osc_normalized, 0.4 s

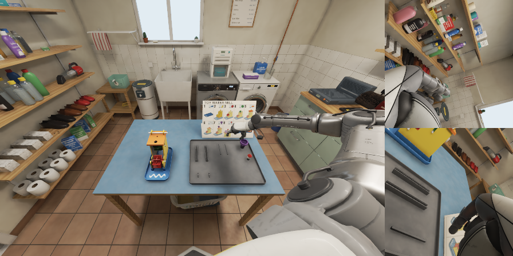R 565 -561 966, 23 -10 -97, 71 70 10, 47, tips 12 7 134, 16 94 136, 7 47 80, -11 44 71. L 508 352 1468, 69 -71 16, -72 -64 26, 104, tips 9 10 133, 25 -112 135, 6 -113 135, -11 -113 131. Base. Head -26 41. Camera 130 -37 1580, 68 -33 -65, -43 -90 0

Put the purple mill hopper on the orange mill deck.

[-0.176, -0.430, -0.111, -0.174, -0.061, 0.387, 0.09, 0.000, 0.000, 0.000, 0.000, 0.000, 0.000, 0.000, 0.000, 0.000, 0.000, 0.000, 0.000, -0.004, -0.004, 0.002, 0.000, 0.000, 0.000, -1.00, 0.000, 0.000, 0.000, 0.000, 0.000, 0.000, 0.000, 0.000, 0.000, 0.000, 0.000, 0.000, 0.000, 0.000, 0.000, 0.000, 0.000]
